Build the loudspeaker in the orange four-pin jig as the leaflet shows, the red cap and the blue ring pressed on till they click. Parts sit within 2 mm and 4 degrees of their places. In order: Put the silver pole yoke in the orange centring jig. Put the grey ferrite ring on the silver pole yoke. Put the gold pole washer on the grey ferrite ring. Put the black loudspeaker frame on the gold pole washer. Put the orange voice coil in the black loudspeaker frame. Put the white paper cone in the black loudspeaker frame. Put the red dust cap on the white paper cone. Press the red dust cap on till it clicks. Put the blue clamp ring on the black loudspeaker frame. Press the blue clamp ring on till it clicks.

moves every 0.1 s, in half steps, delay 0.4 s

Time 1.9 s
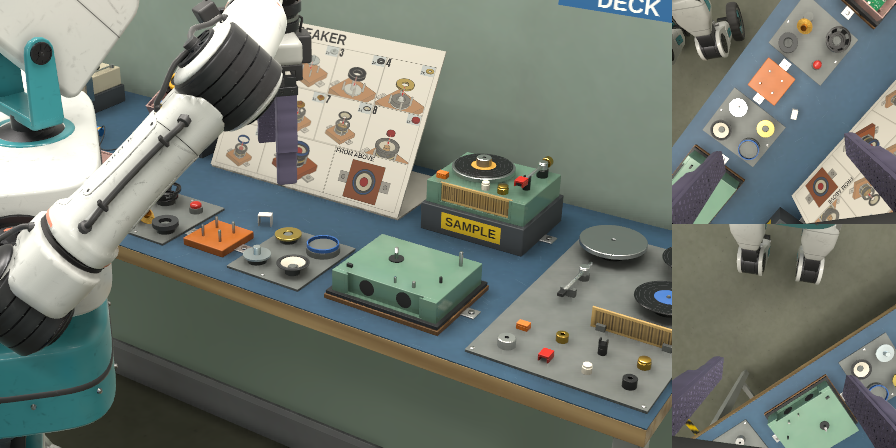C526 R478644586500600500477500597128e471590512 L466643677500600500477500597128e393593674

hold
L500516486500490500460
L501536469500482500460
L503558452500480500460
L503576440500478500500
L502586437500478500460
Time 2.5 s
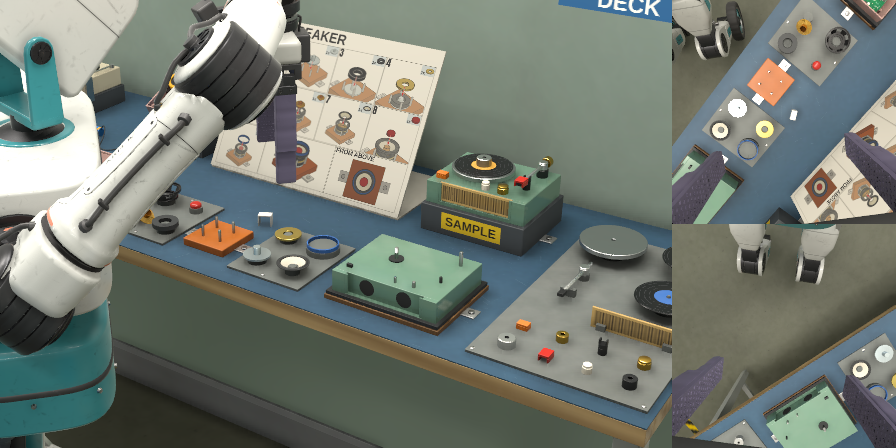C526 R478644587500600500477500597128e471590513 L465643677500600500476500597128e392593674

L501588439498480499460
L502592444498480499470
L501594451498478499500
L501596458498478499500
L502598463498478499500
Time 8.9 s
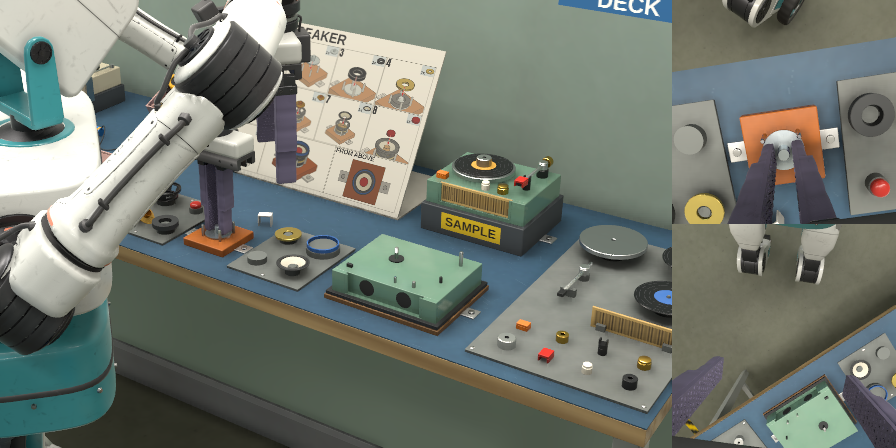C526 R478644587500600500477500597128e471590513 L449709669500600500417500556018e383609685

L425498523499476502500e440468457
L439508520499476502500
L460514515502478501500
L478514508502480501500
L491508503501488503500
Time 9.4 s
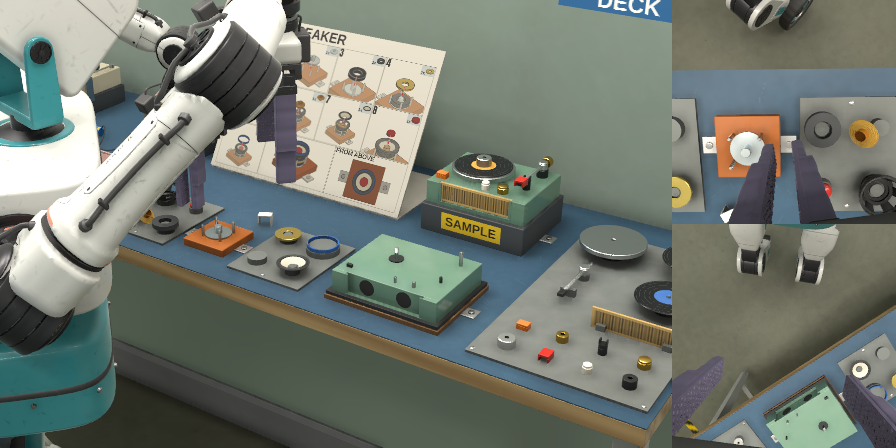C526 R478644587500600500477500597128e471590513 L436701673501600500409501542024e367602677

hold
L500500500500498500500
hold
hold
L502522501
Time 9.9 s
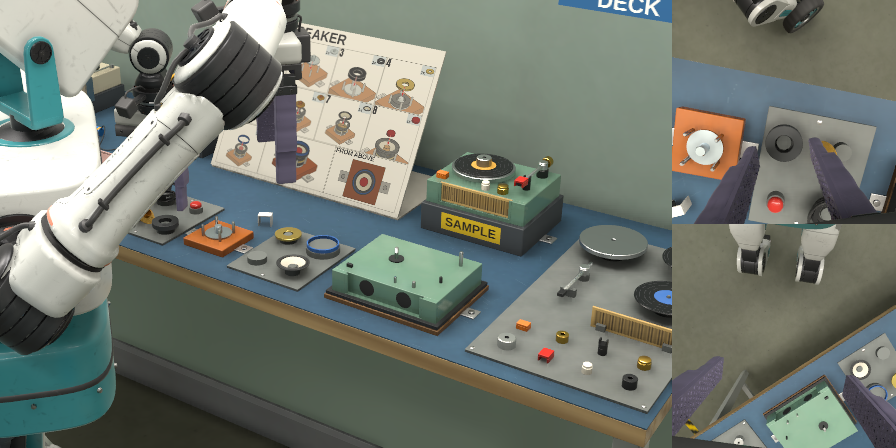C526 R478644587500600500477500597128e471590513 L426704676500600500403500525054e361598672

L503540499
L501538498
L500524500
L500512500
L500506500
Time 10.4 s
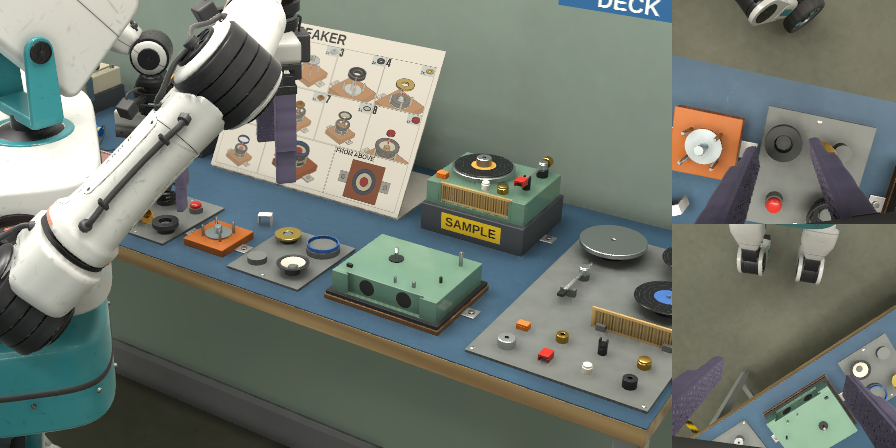C526 R478644587500600500477500597128e471590513 L426705677500600500403500524054e362599672

hold
hold
L500500500500500500487
hold
hold
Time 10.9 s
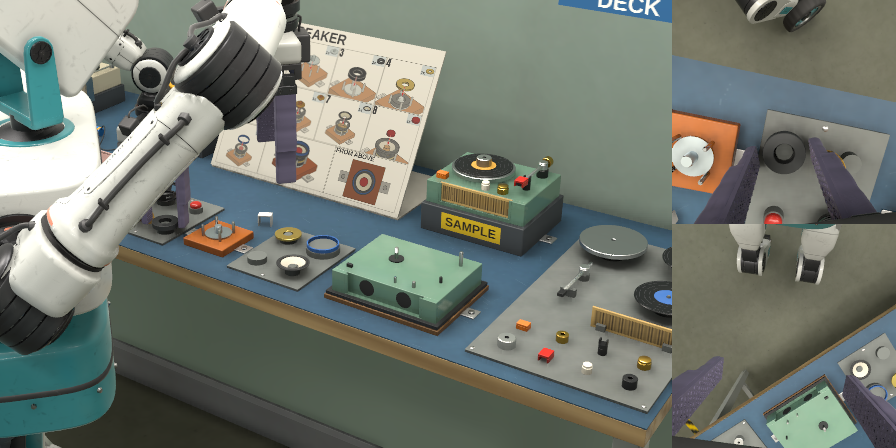C526 R478644587500600500477500597128e471590513 L426711676500600500403500524054e364601675

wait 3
L500496500
L500478500500500500495
L504460498500502500500
L524458492500510500500
L547468485500520500500
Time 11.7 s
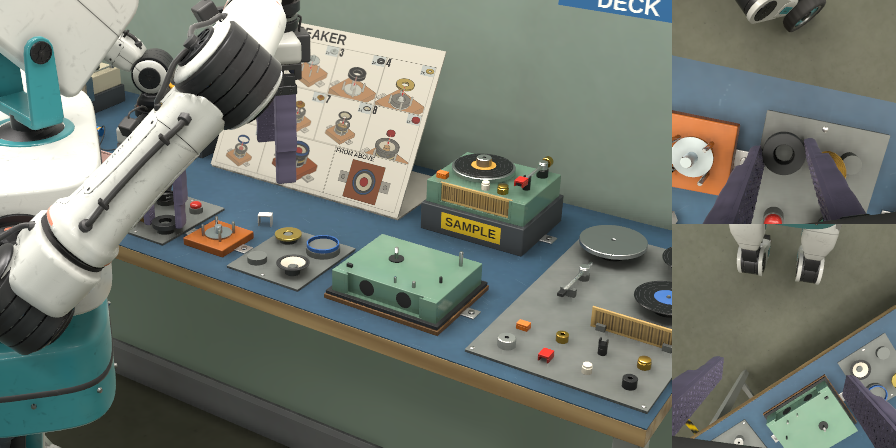C526 R478644587500600500477500597128e471590513 L426712676500600500403500524045e364601675

L567484477500522500500
L579494473500522500500e565534544
L574504474500522500500e568534539
L561510480498524499500e555530529
L539512487499524497500
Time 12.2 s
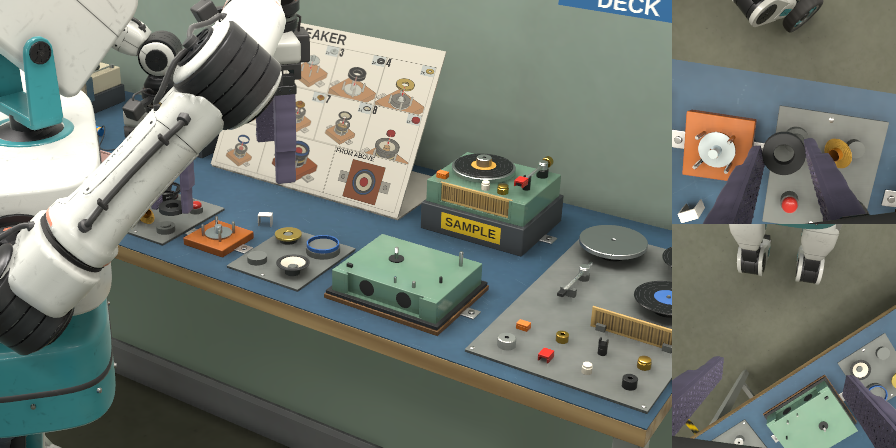C526 R478644587500600500477500597128e471590513 L431703675500600500405500531044e365601675

L522512492499522497500
L509508497
hold
hold
L500500500500502500500
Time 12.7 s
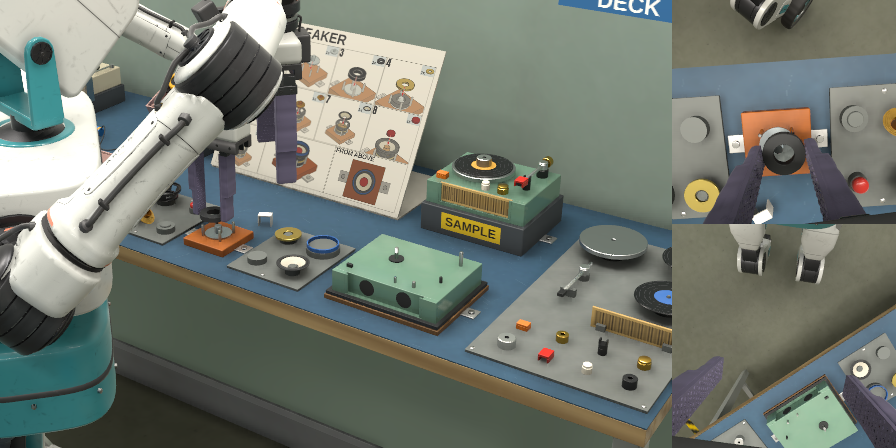C526 R478644587500600500477500597128e471590513 L448705669499600500414499551044e380609684

hold
hold
hold
L500502500
L500504500
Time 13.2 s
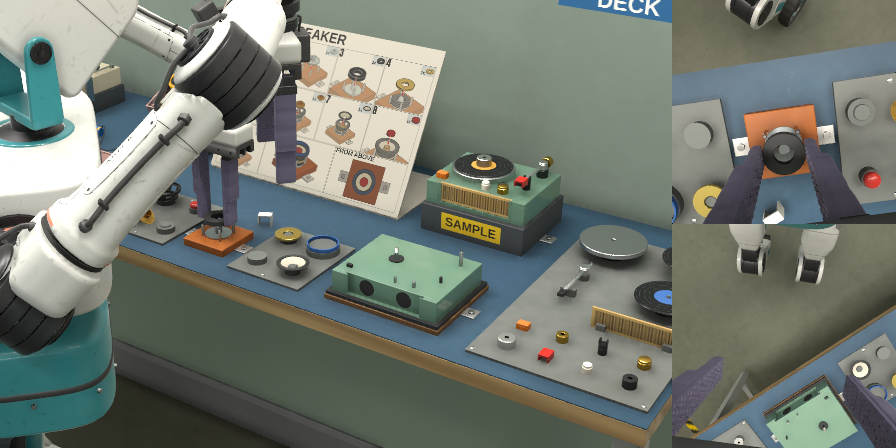C526 R478644587500600500477500597128e471590513 L449706668500600500417500556044e381610685

L500506500
L501510498
L501512498
L500510500
L500510500
L500512500
L500512500
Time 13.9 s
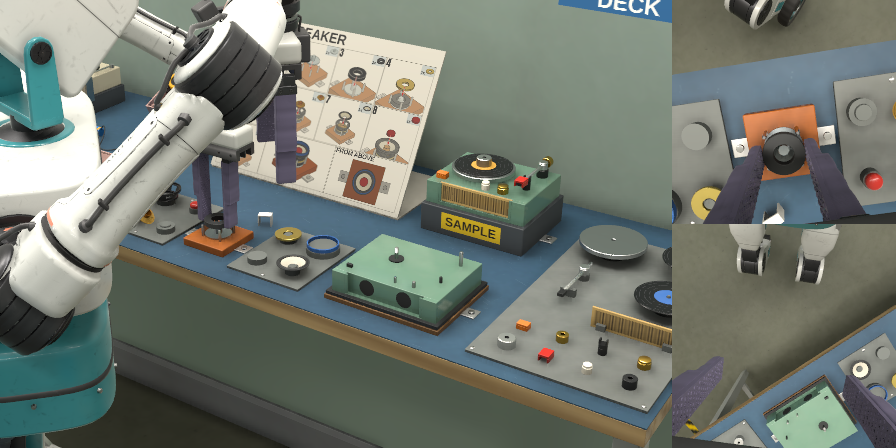C526 R478644587500600500477500597128e471590513 L449707668500600500417500556044e382611685

L500510500500500500510
L500506500500500500506
hold
L500500500
hold
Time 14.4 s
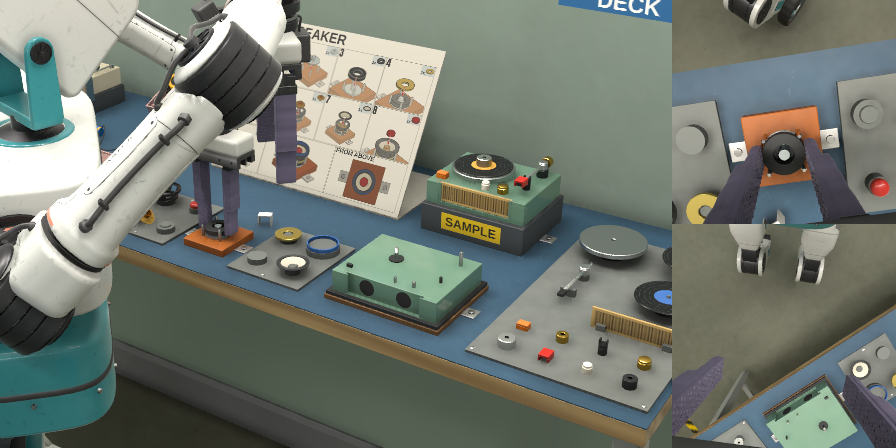C526 R478644587500600500477500597128e471590513 L449710668500600500417500556044e383612686

hold
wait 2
L500476500
L504454500
L529454500
L558466499500500500504
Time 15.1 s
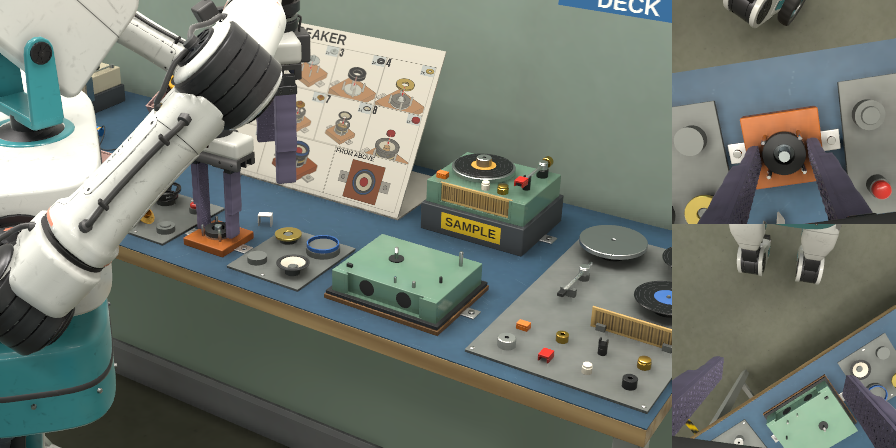C526 R478644587500600500477500597128e471590513 L449711668500600500417500556050e383612686

L581480495
L594490494
L590500494
L579506496
L553512499
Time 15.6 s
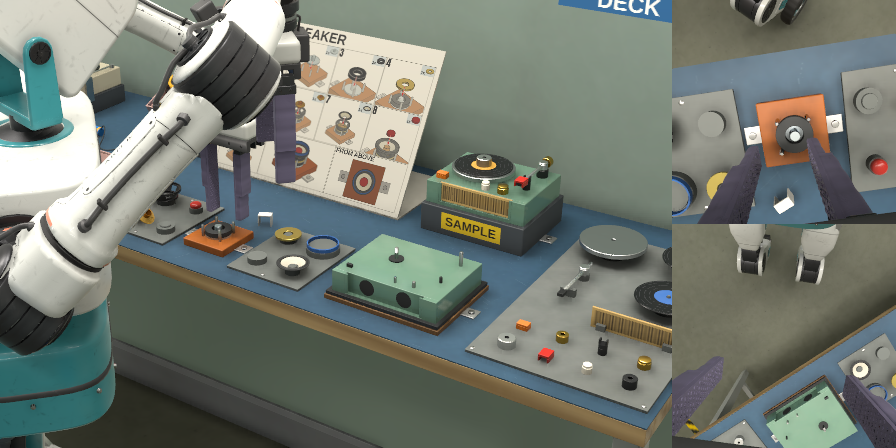C526 R478644587500600500477500597128e471590513 L455702668500600500417500556050e387609684

L529514500
L512510500
hold
L500500500
hold
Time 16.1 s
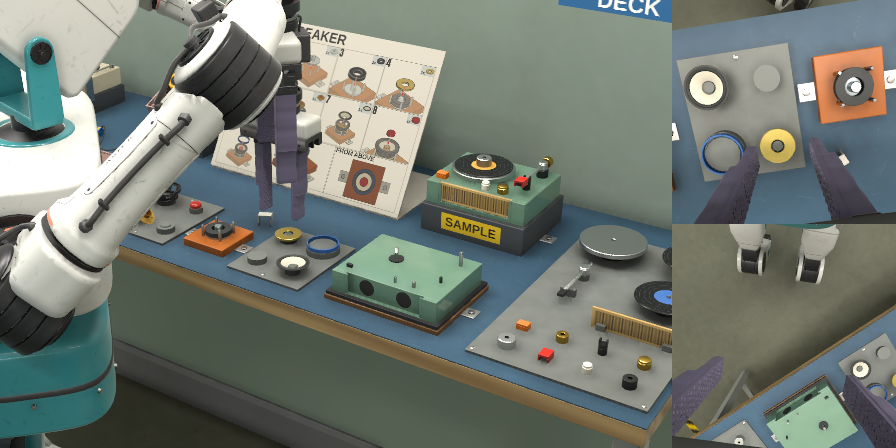C526 R478644587500600500477500597128e471590513 L477702667499600500417499556054e409604679

L500504500
L500522500
L500542500
L500538500
L500524500
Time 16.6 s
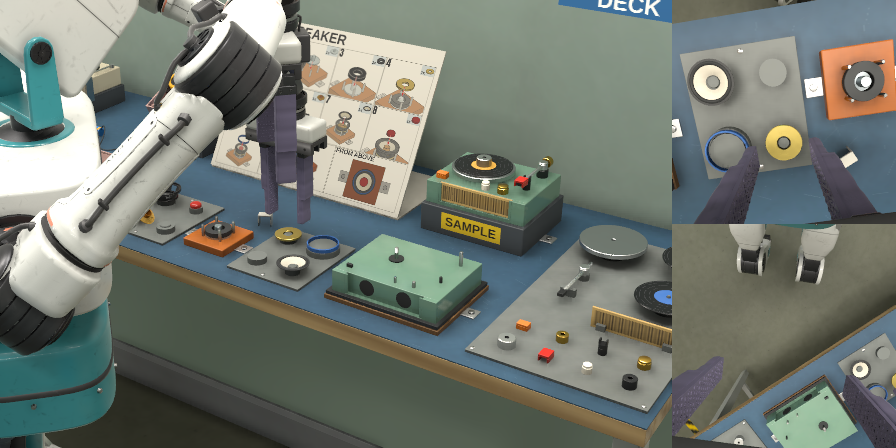C526 R478644587500600500477500597128e471590513 L478704667500600500417500556054e411605679

L500512500
L500508500
hold
hold
L500500500500500500487
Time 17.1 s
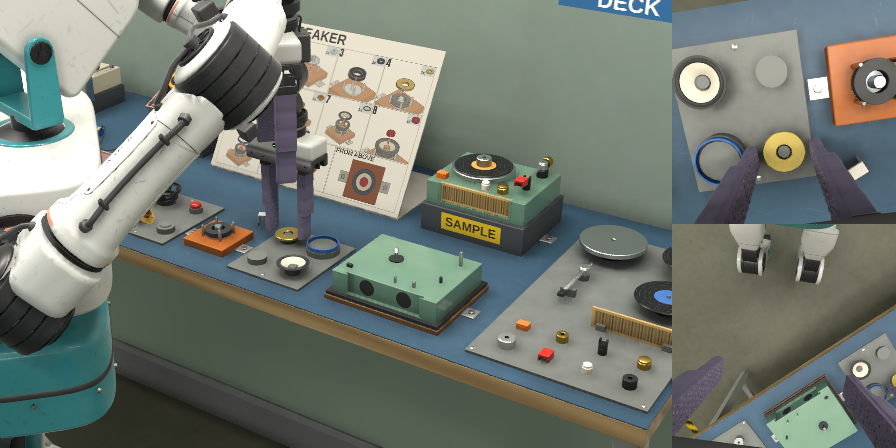C526 R478644587500600500477500597128e471590513 L478711667500600500417500556054e414607679

hold
hold
hold
L500496500
L500476500500500500496
L494458501
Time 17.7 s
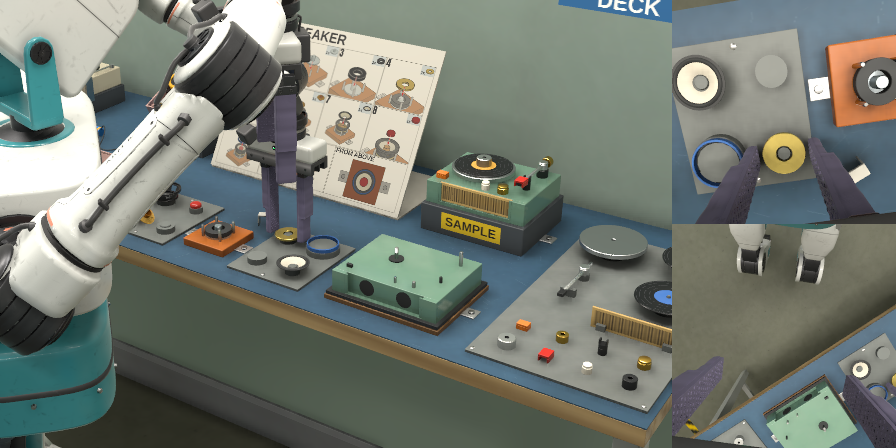C526 R478644587500600500477500597128e471590513 L478712667500600500417500556045e414608680

L470458502
L440468504e434488510
L416482505
L404494505
L410504504
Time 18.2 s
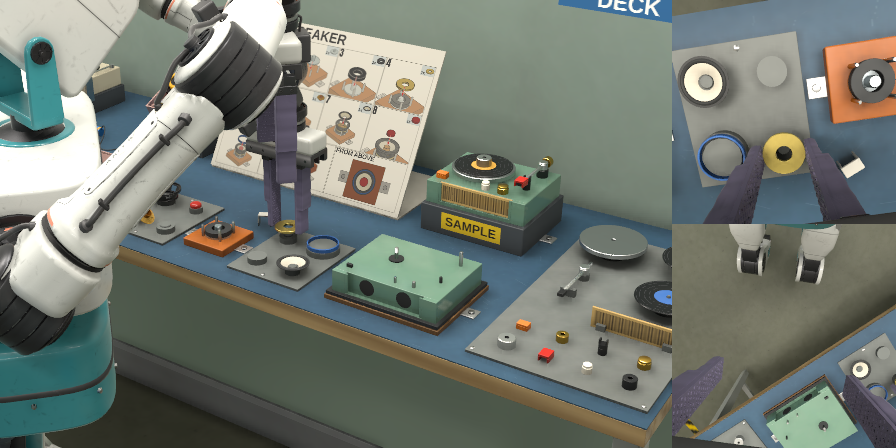C526 R478644587500600500477500597128e471590513 L478707667500600500417500556044e412606680

L424510503
L448514502
L470516502
L487510501
hold
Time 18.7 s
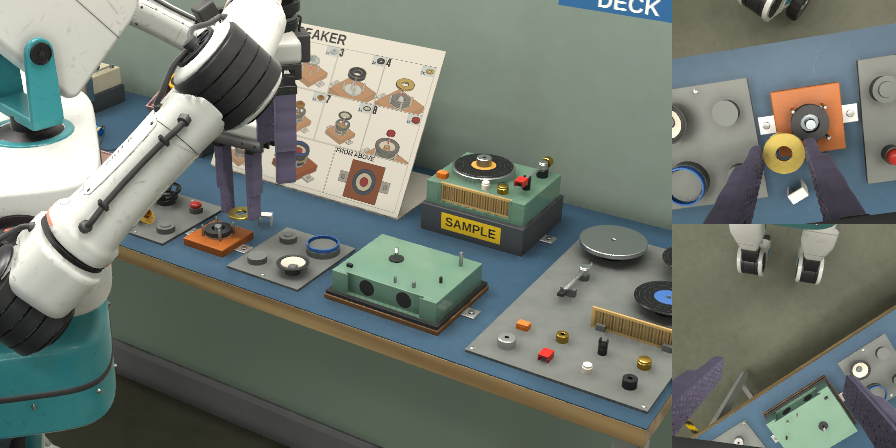C526 R478644587500600500477500597128e471590513 L457703668501600499417501556044e388609684

L499500502
hold
L500500500
L500502500
L500504500
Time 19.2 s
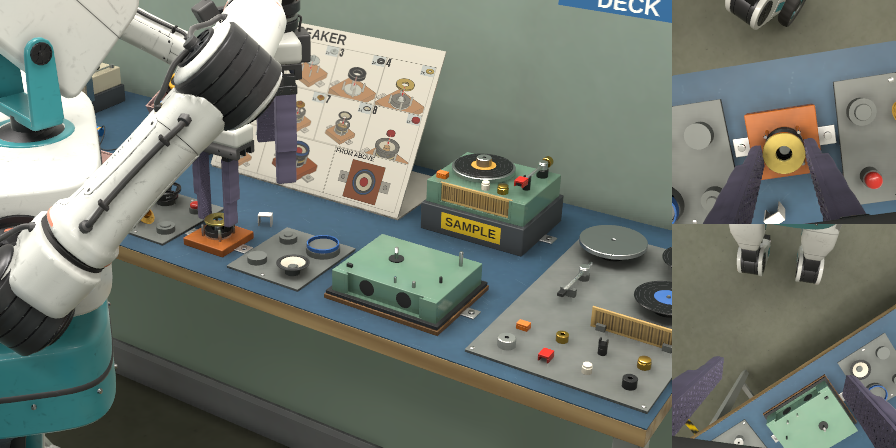C526 R478644587500600500477500597128e471590513 L449706668500600500417500556044e381612685

L500506500
L500508500
L500508500
L500508500
L500508500
L500508500500500500510
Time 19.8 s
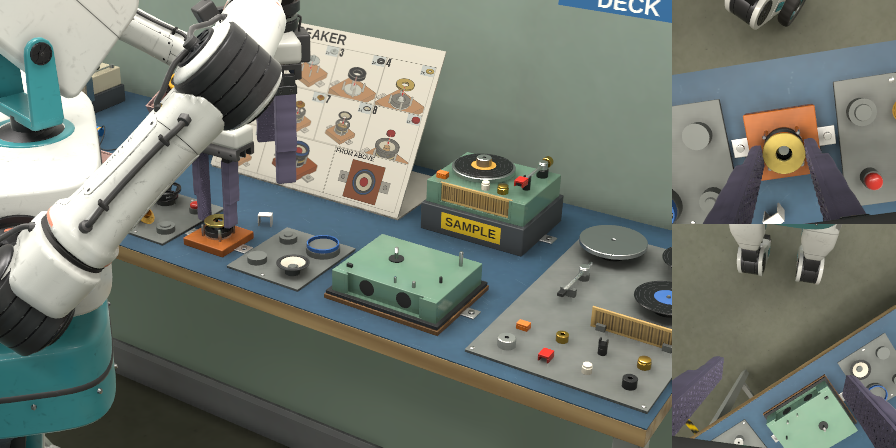C526 R478644587500600500477500597128e471590513 L449707668500600500417500556044e381612686

L500504500500500500506
hold
hold
hold
hold
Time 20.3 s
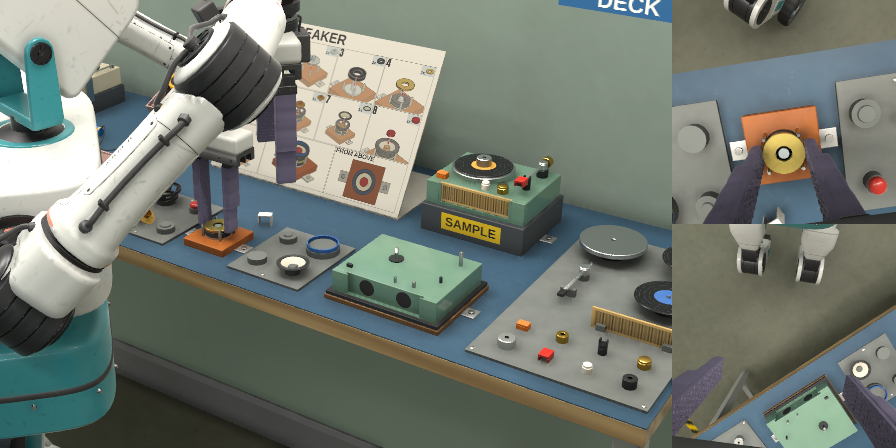C526 R478644587500600500477500597128e471590513 L449709668500600500417500556044e382613686

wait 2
L500484500
L495468504
L480464528
L461472553500500500516e443488485
L446482572e437478476
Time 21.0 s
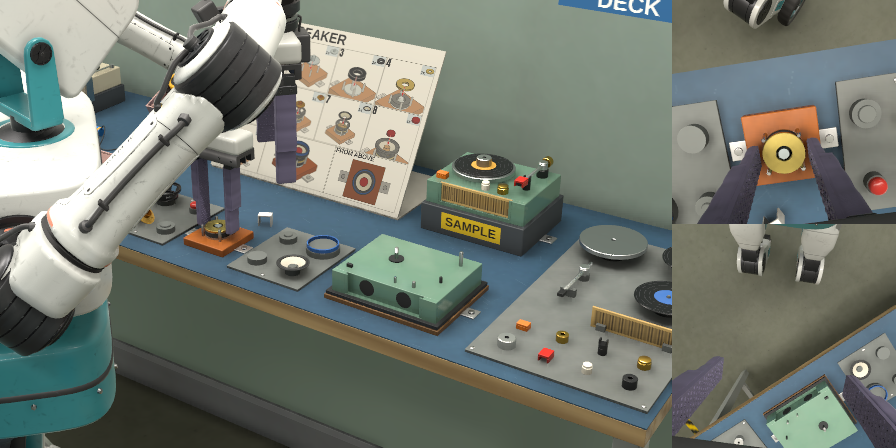C526 R478644587500600500477500597128e471590513 L449709668500600500417500556050e382613686

L437488583
L434494588
L434498588
L438504581
L448508569
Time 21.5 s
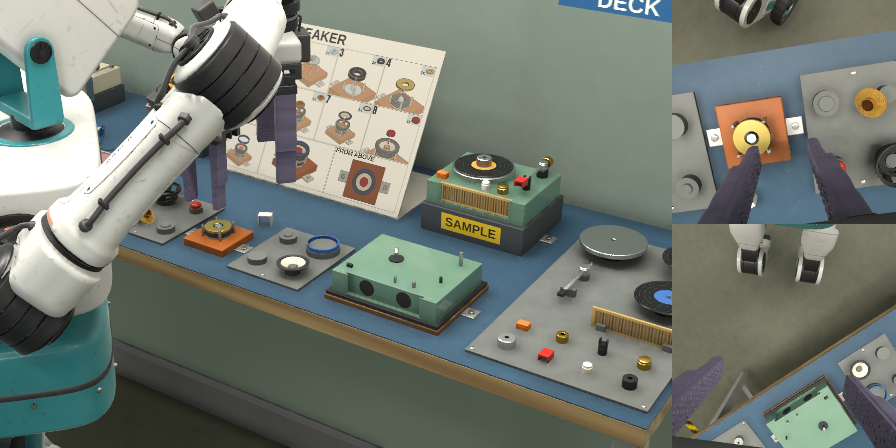C526 R478644587500600500477500597128e471590513 L442702678501600499417501556056e370610682

L464512548
L479512529
L491508513
hold
hold
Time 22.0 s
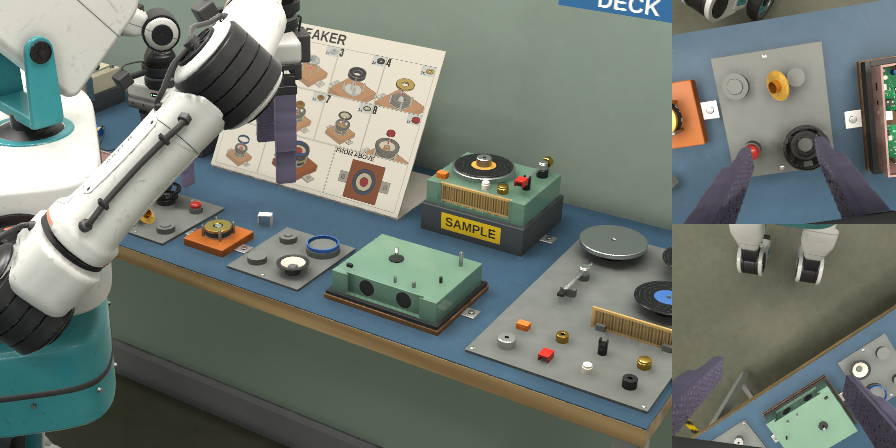C526 R478644587500600500477500597128e471590513 L425702701501600499417501556066e359607677

hold
L498514499
L498526499
L500526500
L502520501
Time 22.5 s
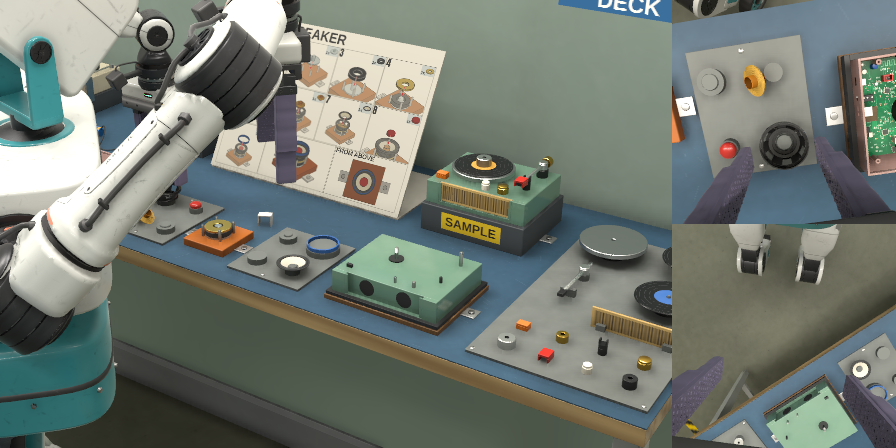C526 R478644587500600500477500597128e471590513 L422703705500600500417500556066e359607677

L500514500
L500508500
hold
hold
L500500500500500500488
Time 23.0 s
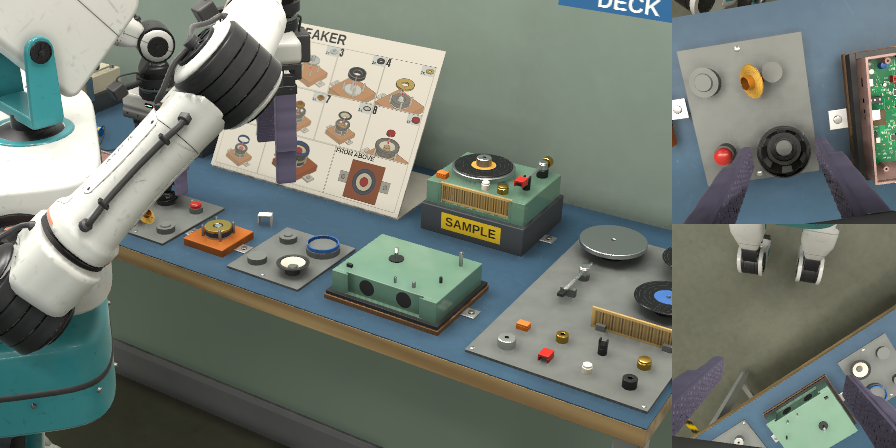C526 R478644587500600500477500597128e471590513 L422709705500600500417500556066e360609678

hold
hold
hold
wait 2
L500496500500500500497
L500478500
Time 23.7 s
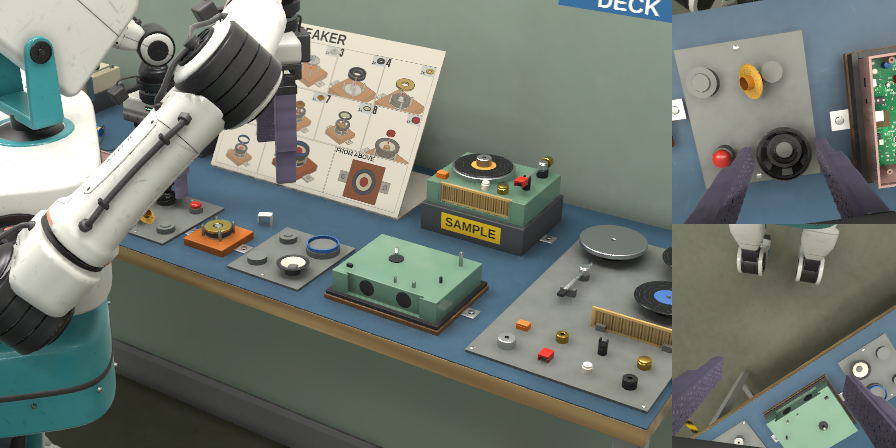C526 R478644587500600500477500597128e471590513 L422710704500600500417500556057e360609678

L503458495
L520458472
L540470445
L555484426e525496509
L563492417e537502517
L566498412
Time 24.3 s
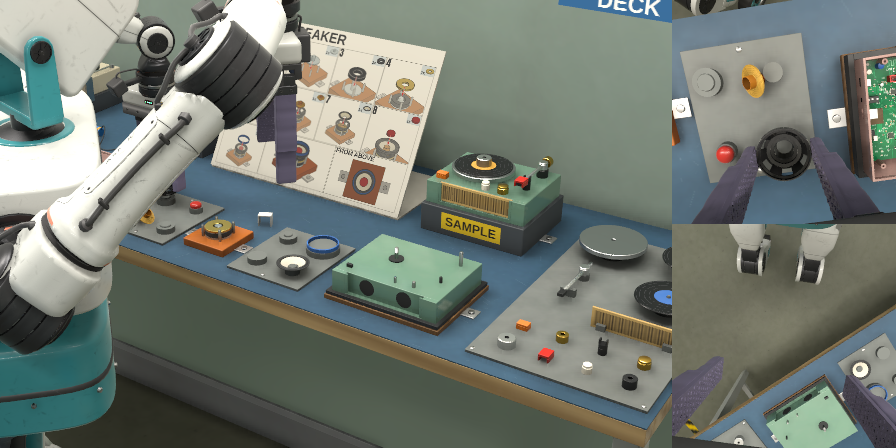C526 R478644587500600500477500597128e471590513 L422705704500600500417500556057e359608677

L566502412
L559506419
L552510431e554522523
L538514453
L523514472
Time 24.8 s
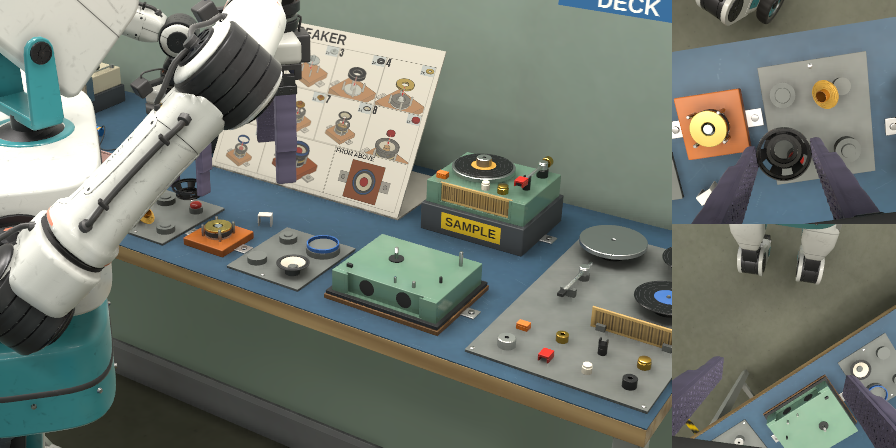C526 R478644587500600500477500597128e471590513 L437700684499600501417499556057e367608680

L510508488
hold
hold
hold
L502502501
